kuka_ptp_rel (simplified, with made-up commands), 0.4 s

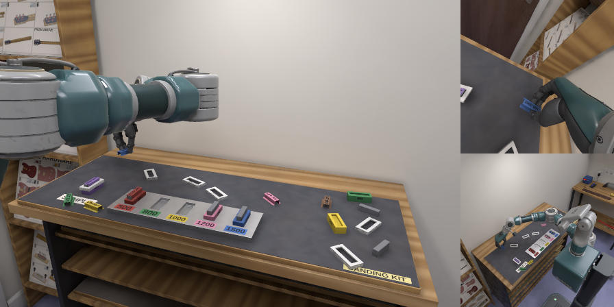R joints 84 19 -93 71 104 -50 -30, 614 90 84, 1 0 -100, 26 97 0, 11, tips 15 32 125, 23 58 126, 7 58 126, -10 41 58, -22 40 53. Torso joints 711. Base. Camera -243 -544 456, 89 30 -36, 32 -95 1

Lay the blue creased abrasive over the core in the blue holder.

PTP_REL {A1 0.15, A2 14.97, A3 -0.34, A4 13.95, A5 1.94, A6 -0.84, A7 -4.56}
GRIP(0.0)
